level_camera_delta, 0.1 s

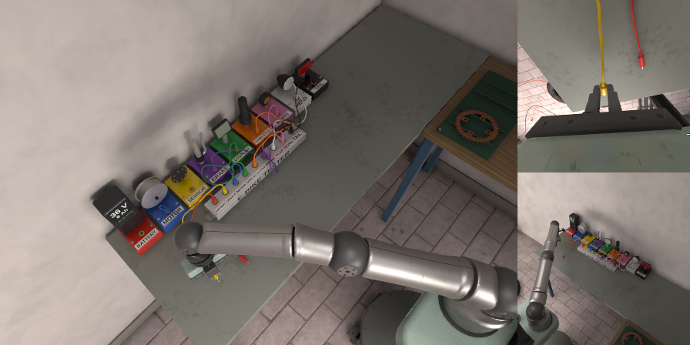R -199 1016 264, 8 99 -13, 82 0 57, 13. Camera 1117, -6 86 50, 100 7 0

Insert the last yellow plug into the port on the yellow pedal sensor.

R489484535512478509487
